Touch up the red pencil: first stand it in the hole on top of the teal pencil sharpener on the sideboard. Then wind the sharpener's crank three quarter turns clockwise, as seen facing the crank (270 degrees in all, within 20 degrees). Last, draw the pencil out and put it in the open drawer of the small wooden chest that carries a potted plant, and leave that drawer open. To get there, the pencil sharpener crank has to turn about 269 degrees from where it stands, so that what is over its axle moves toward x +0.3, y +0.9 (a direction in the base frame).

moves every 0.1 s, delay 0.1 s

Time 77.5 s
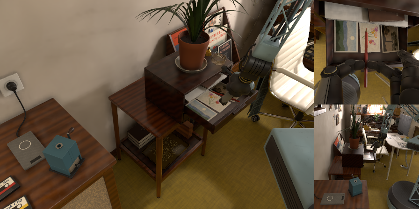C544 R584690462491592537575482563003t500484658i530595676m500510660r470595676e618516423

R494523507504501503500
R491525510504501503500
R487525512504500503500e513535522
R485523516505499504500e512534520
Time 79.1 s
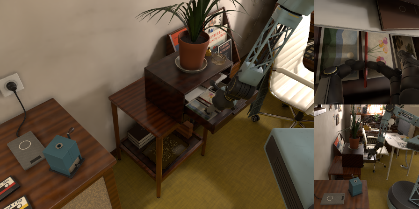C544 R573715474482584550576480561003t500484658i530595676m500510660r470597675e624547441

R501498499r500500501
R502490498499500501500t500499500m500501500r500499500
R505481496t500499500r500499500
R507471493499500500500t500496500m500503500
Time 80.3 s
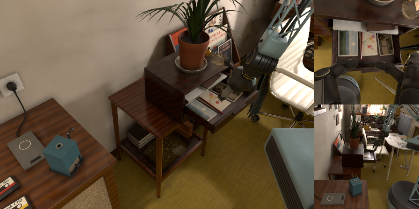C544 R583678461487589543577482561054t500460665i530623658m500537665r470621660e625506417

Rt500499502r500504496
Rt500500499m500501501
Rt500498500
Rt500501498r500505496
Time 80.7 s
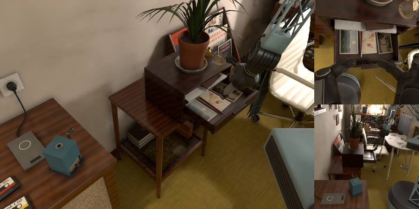C544 R584677460487590542577482561060t500457668i530625657m500540669r470621660e624505415

Rt500501498
Rt500501499r500503497
hold
hold
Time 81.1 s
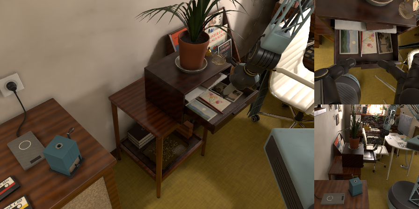C544 R584677460487590542577482561060t500457667i530625657m500540669r470625656e624505415

hold
hold
Rr500499501
hold
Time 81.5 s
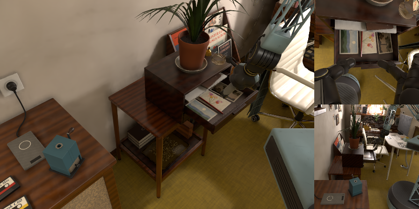C544 R584677460487590542577482561060t500457667i530625657m500540669r470625656e624505415

hold
hold
hold
hold
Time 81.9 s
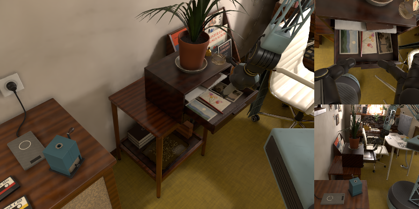C544 R584677460487590542577482561060t500457667i530625657m500540669r470624657e624505415

done
